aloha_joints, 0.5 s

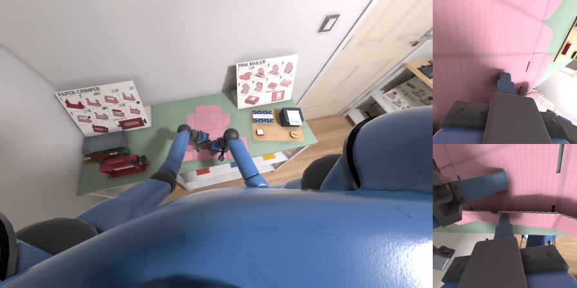R joints -9 -4 97 23 -85 19, 419 -69 843, 7 41 -91, -15 -90 -42, 0. L joints -19 22 54 40 -72 -2, 496 -74 817, -9 -62 -78, -14 -77 62, 0. Torso joints 764. Base. Camera 81 -13 1669, 43 -10 -90, -22 -97 0
[-0.334, 0.376, 0.940, 0.699, -1.256, -0.042, 0.00, -0.166, -0.062, 1.685, 0.407, -1.488, 0.330, 0.00, 0.764, 0.000, 0.000, 0.000]

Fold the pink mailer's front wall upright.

[-0.336, 0.393, 0.896, 0.697, -1.251, -0.048, 0.00, -0.164, -0.030, 1.584, 0.401, -1.428, 0.308, 0.01, 0.762, 0.000, 0.000, 0.000]
